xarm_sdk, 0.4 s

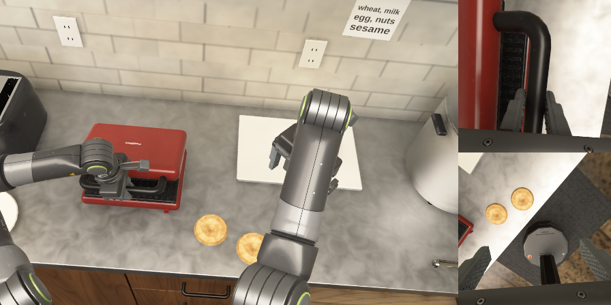R 608 75 467, 0 0 -100, 0 -100 0, 110. L 413 430 178, 23 -1 -97, -70 -70 -16, 22. Camera 197 -105 1137, 43 39 -81, 74 -67 8
right.set_servo_cartesian([608.4, 74.9, 466.5, 179.9, 0.2, 0.0])
right.set_gripper_position(850)
left.set_servo_cartesian([413.4, 429.6, 177.5, -170.9, -9.8, -46.4])
left.set_gripper_position(169)

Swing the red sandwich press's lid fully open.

right.set_servo_cartesian([607.3, 74.2, 465.8, 179.8, 0.2, 0.0])
left.set_servo_cartesian([451.3, 467.2, 258.4, -163.1, -9.4, -47.7])
left.set_gripper_position(127)
